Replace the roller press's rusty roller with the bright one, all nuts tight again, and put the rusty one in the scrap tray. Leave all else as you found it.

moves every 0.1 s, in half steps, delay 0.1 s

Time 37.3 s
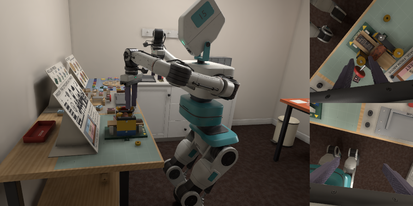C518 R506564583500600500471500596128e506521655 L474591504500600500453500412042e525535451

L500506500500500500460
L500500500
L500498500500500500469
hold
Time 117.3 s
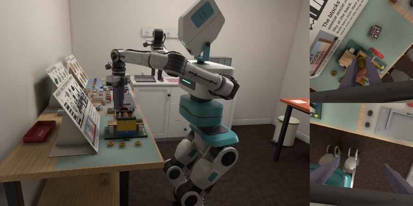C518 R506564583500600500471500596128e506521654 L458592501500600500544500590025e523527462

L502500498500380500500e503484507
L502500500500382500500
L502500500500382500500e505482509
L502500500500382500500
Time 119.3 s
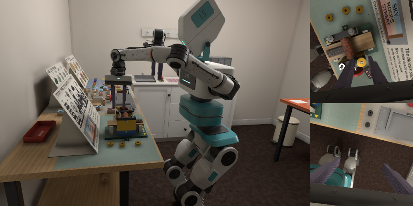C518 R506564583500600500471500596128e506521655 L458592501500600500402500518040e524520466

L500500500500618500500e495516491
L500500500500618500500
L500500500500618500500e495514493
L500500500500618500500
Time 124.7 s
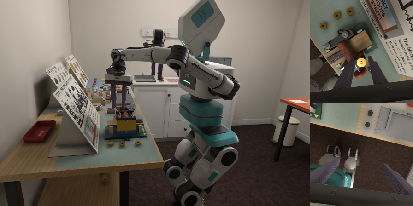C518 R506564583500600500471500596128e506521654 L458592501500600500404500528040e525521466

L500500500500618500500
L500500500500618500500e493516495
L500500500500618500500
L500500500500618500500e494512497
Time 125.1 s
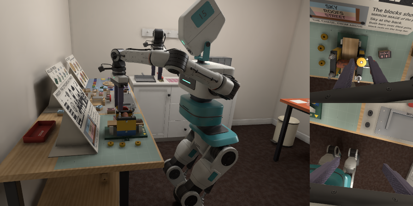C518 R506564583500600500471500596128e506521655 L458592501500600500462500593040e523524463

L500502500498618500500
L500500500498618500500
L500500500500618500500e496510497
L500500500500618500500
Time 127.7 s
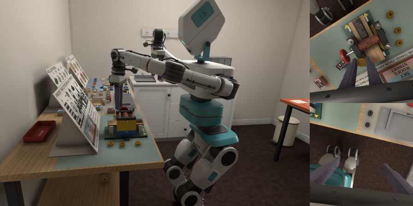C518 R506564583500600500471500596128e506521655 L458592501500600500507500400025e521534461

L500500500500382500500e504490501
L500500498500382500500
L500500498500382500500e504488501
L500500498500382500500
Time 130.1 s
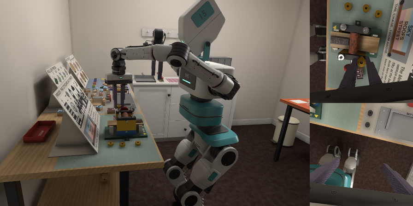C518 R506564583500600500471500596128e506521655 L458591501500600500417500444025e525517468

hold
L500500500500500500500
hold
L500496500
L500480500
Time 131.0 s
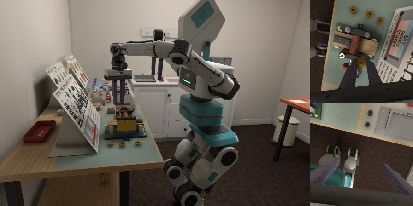C518 R506564583500600500471500596128e506521655 L458584496500600500416500445025e527515468

L508504388500556500500e525510435
L509508384500558500500e525518433
L508518386500558500500e520524438
L507542398498560500500e517532446
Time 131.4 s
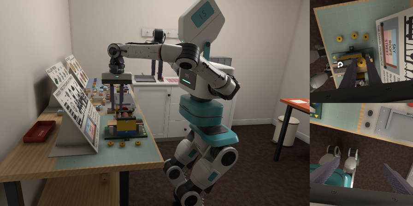C518 R506564583500600500471500596128e506521655 L461586468500600501401500490025e534519450

L506568412498562500500e512540451
L506588426498560500500e507546457
L504592436500556500500e506546464
L504578450500544500500
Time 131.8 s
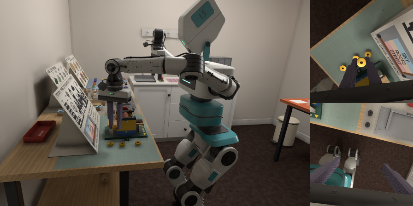C518 R506564583500600500471500596128e506521655 L462603451500600500406500534025e536528440

L502554464498532500500
L501528482498518500500
hold
hold
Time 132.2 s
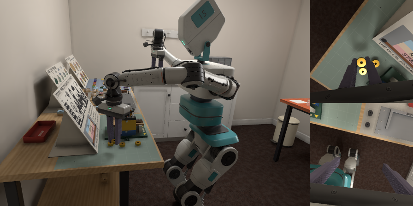C518 R506564583500600500471500596128e506521655 L462611446500600500412501548025e536533438

hold
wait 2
L498524500
L498546500
L500550498
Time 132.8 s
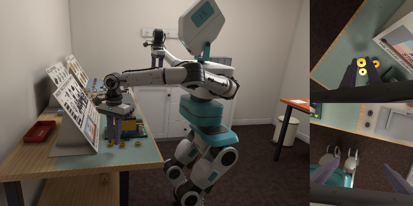C518 R506564583500600500471500596128e506521655 L462613446501600500412501548025e536534438

L500536500500500502517
L500520500
hold
hold
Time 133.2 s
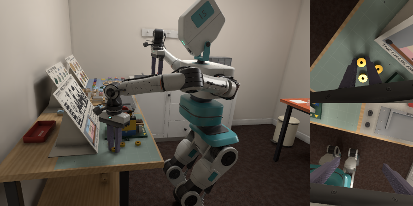C518 R506564583500600500471500596128e506521655 L462621446500600500412500548029e535537437

hold
hold
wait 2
L500474500500512500500
L501446504500524500492e508472503
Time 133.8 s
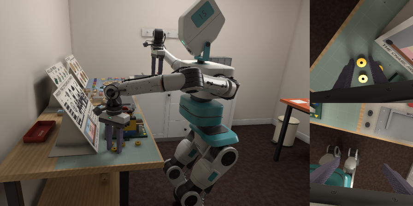C518 R506564583500600500471500596128e506521655 L462621446500600500412500548042e535537437

L509422522500530500500
L520412542500532500500
L526410553500530498500
L527412559500528498500e515454510
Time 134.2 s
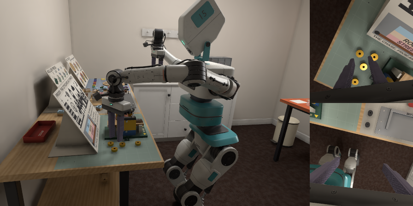C518 R506564583500600500471500596128e506521655 L464606451499600499424500565034e538530437

L529420568500528498500e514454514
L533430572500528498500e514460514
L537454583502528498500e510470512
L540480590502526498500e506478511
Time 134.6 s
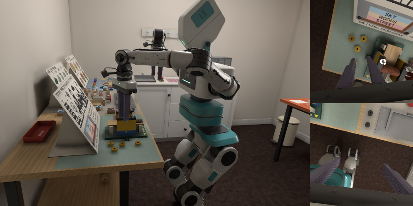C518 R506564583500600500471500596128e506521655 L471588465500600499440500580034e542520440

L534494575500520500500
L526498553500514500500
L514500529
L503500509502502498500
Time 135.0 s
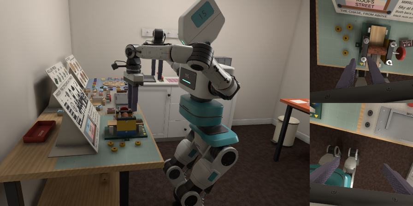C518 R506564583500600500471500596128e506521655 L478585481499600499454500589034e542516442

hold
hold
L500524500
L500546502
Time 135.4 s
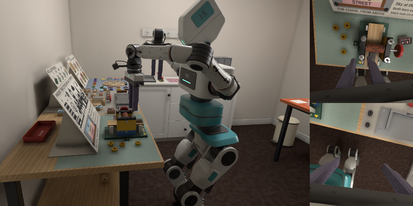C518 R506564583500600500471500596128e506521655 L478585482500600500455500589034e542517442

L500548500
L498536500
L500520500
hold
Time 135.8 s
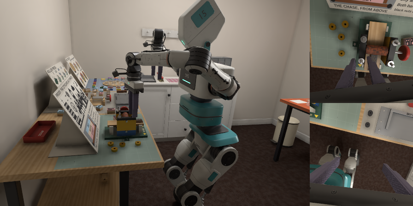C518 R506564583500600500471500596128e506521655 L478594483500600500455500589034e540520441

hold
L500500500500500500466
hold
hold
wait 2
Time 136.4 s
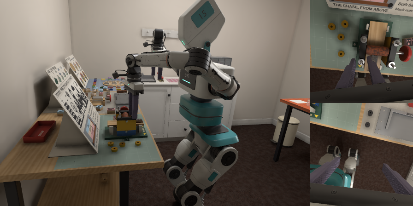C518 R506564583500600500471500596128e506521655 L478595482500600500455500589019e540520441

hold
hold
hold
L500486500
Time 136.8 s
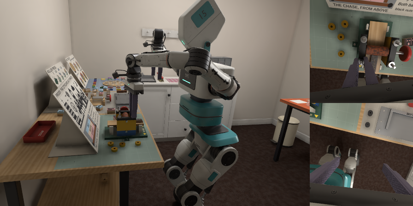C518 R506564583500600500471500596128e506521655 L478595482500600500455500589016e540520441

L500470500e505482507
L500458500
L501456496
L500464474
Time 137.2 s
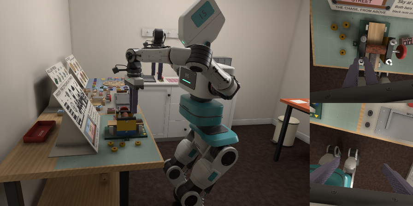C518 R506564583500600500471500596128e506520655 L479587482500600500455500589016e542517442

L502476448
L504502426
L504530414e528520462
L502560423
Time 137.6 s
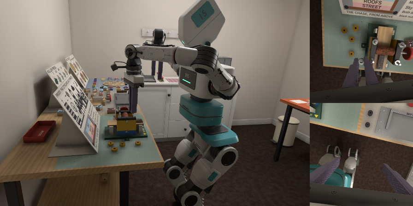C518 R506564583500600500471500596128e506521655 L479587467500600501455500589016e547519435

L502578439
L502586448
L503584454e510534477
L502568464
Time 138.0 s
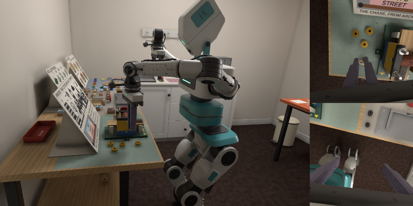C518 R506564583500600500471500596128e506521655 L480603456501600500455500589016e549526430

L500546474
L500522488
L501506496
hold
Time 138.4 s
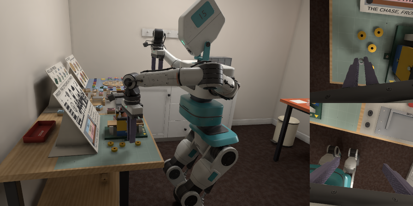C518 R506564583500600500471500596128e506521655 L480611452500600500455500589016e550531427

hold
L500524500
L500548502
L500550502
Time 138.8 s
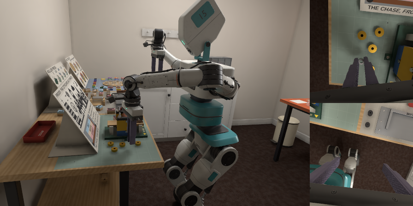C518 R506564583500600500471500596128e506521655 L480617452500600500455500589016e549533427

L500536500500500502518
L500520500
L500506500500500500500
hold
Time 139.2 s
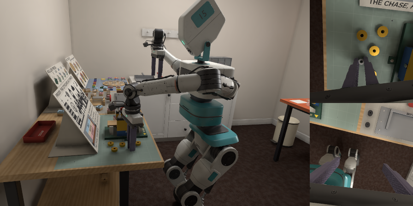C518 R506564583500600500471500596128e506521655 L480621452500600500455500589016e549535427

hold
hold
hold
hold
L500468500500514500500e504484503
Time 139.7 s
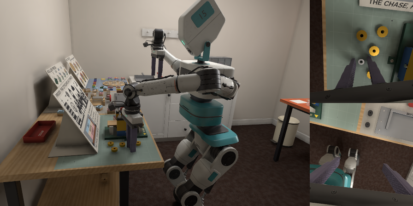C518 R506564583500600500471500596128e506521655 L480622452500600500455500589034e548535427

L497432504500528500500e505470507
L487406520500534500500e497464516
L478394537500536500500e483462528
L470390546500536500500e473460538
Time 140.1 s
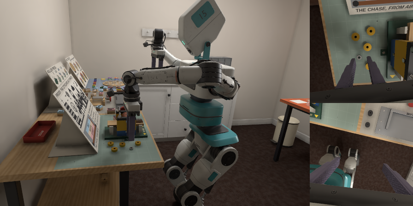C518 R506564583500600500471500596128e506521655 L477603456500600500478500597034e548528430

L467396553500534500500e466460549
L456420572500534500500
L448450585498534500500
L453482577498528500500
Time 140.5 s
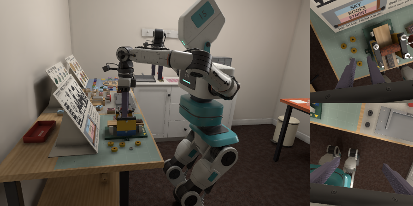C518 R506564583500600500471500596128e506521654 L468585471500600500504500600034e537522443

L464502559500520500500
L479506531
hold
hold
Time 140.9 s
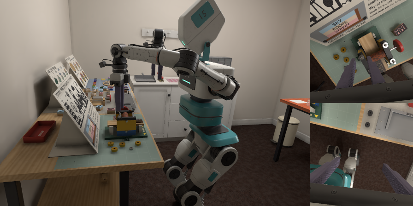C518 R506564583500600500471500596128e506521654 L463585479500600500513500599034e531523450

hold
hold
L500524500e501502496
L500546500e499512492
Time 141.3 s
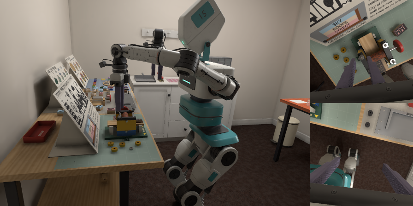C518 R506564583500600500471500596128e506521654 L463585479500600500513500599034e532523449

L500548498e497516491
L500534498
L500518500
hold
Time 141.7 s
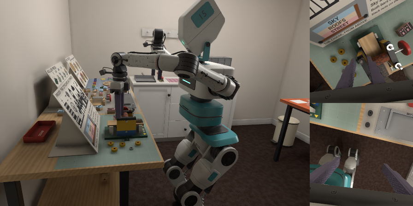C518 R506564583500600500471500596128e506521655 L463595479500600500513500599034e531526448

hold
L500500500500500500466
hold
hold
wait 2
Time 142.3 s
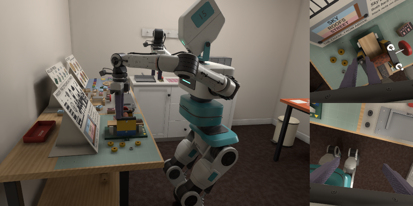C518 R506564583500600500471500596128e506521654 L463595479500600500513500599016e531526448

hold
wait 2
L500486500
L500470500
L500458500
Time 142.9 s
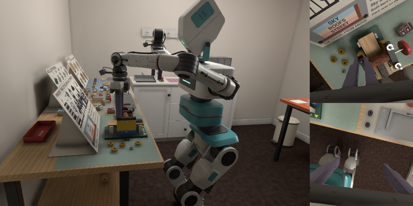C518 R506564583500600500471500596128e506521654 L463592479500600500513500599016e531525448

L503456496
L508464473
L517478444e527490472
L523506421e536502453
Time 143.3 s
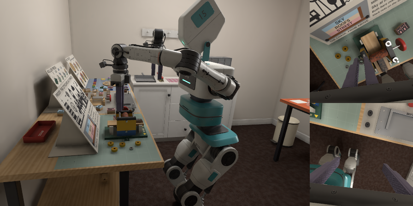C518 R506564583500600500471500596128e506521654 L464584475500600500513500599016e533523448

L527532409e537516445
L526560415e533528447
L522576427e530534452
L519584432e525538459
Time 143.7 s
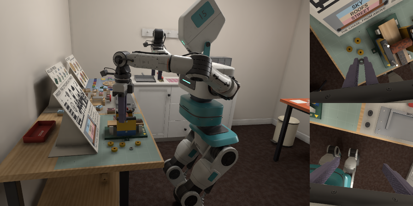C518 R506564583500600500471500596128e506521655 L470596455500600500513500599016e543527434

L518582438e522538465
L516566450e519530473
L512546463
L505524481
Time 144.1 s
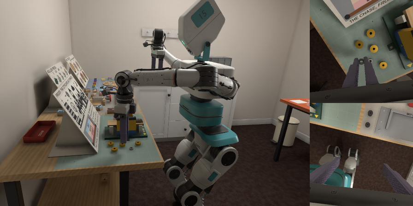C518 R506564583500600500471500596128e506521655 L474610443500600500513500599016e547534428

hold
hold
hold
hold
L500524502
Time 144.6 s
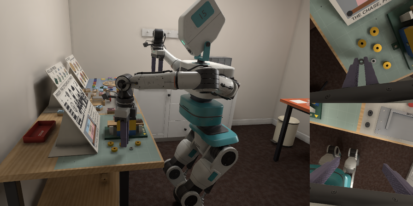C518 R506564583500600500471500596128e506521655 L474611443500600500513500599016e547535428

L500546502
L500550502
L500538500500500500518
L500520500
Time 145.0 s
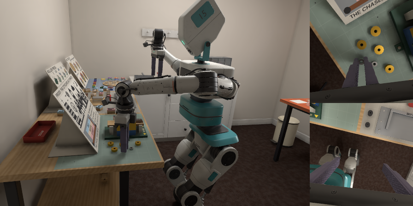C518 R506564583500600500471500596128e506521655 L474619443500600500513500599016e546538427

hold
hold
hold
hold
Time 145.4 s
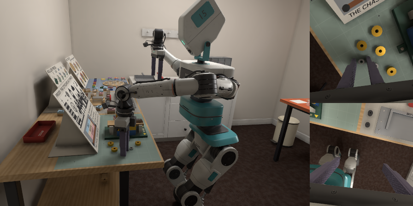C518 R506564583500600500471500596128e506521655 L474621443500600500513500599034e546539427

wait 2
L500470502500514500500
L499438506500526500500e503474505
L491416529500528500500e497460516
L485408554500524500500e483458528
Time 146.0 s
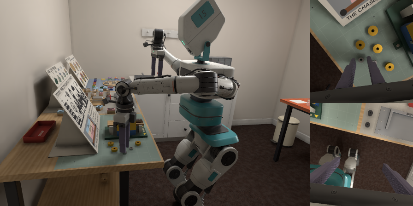C518 R506564583500600500471500596128e506521655 L474615443500600500522500597034e546537428

L482406570500520500500e476456537
L480410574500518500500
L479422582500516498500
L475438593500516498500
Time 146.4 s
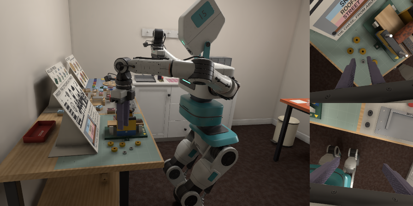C518 R506564583500600500471500596128e506521654 L469592459500600500540500592034e540526438

L471462605500518500500e455478564
L469486613500516500500e454486570
L471498615500516500500e454496573
L470500611500516500500e457502576
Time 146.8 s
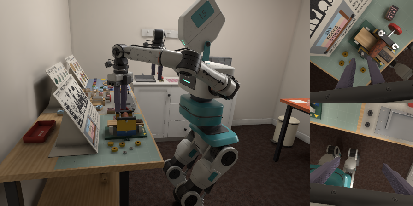C518 R506564583500600500471500596128e506520655 L463585483501600499551500586034e529523453

L475498589502512502500
L483500564502508502500
L491502533502504500500
hold
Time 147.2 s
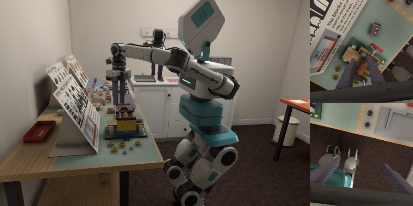C518 R506564583500600500471500596128e506520655 L458585501500600500558500581034e523524464

hold
hold
L500498500
hold
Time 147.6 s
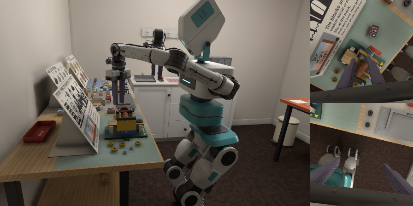C518 R506564583500600500471500596128e506520655 L458585501500600500558500581034e523524464

L500498500
hold
hold
hold
L500524500
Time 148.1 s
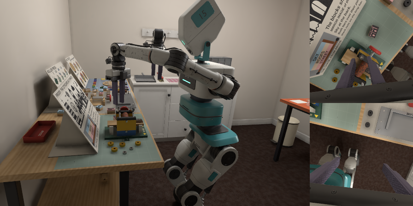C518 R506564583500600500471500596128e506520655 L458585501500600500558500581034e523524464

L500546502
L500548500
L500534500
L502518500e500500500
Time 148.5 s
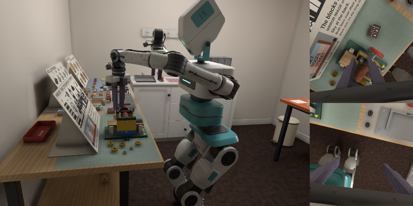C518 R506564583500600500471500596128e506521655 L458593501500600500558500581034e522527463

L500506500e502496502
hold
L500500500500502500466
hold
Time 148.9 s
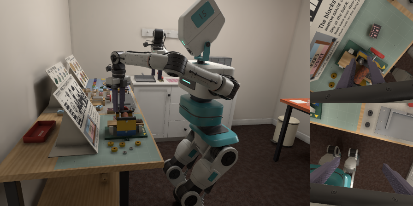C518 R506564583500600500471500596128e506521655 L458595501500600500559500581034e523527463

hold
hold
hold
hold
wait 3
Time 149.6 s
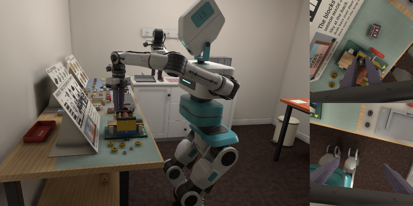C518 R506564583500600500471500596128e506521654 L458595501500600500559500581017e523527462

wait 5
L500502500
hold
hold
L500488500
L500472500
L500458500
L501452504
